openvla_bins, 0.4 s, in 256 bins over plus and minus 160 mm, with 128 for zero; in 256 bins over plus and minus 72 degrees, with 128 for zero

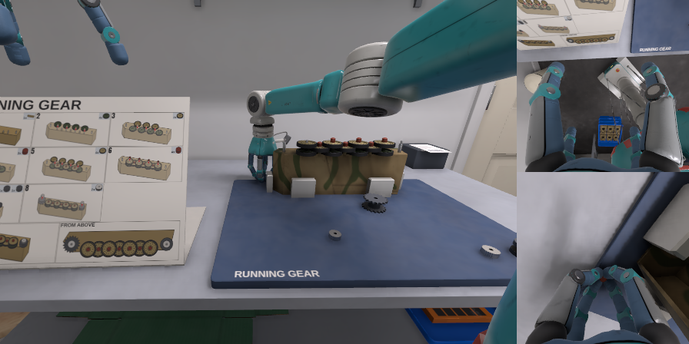R 13 15 651, 0 93 36, -24 35 -91, 6, tips 0 -8 123, 9 0 123, 0 11 124, -11 0 123. L -193 -101 165, 0 93 36, 73 -24 64, 126, tips 0 73 123, 73 0 123, 0 -73 123, -73 0 123. Base. Head -43 21. Camera 1077, 0 -93 -36

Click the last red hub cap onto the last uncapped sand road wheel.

128 103 119 128 129 128 0 128 128 128 128 128 128 128 128 128 128 128 128 128 128 128 128 128 128 255 128 128 128 128 128 128 128 128 128 128 128 128 128 128 128 128 128
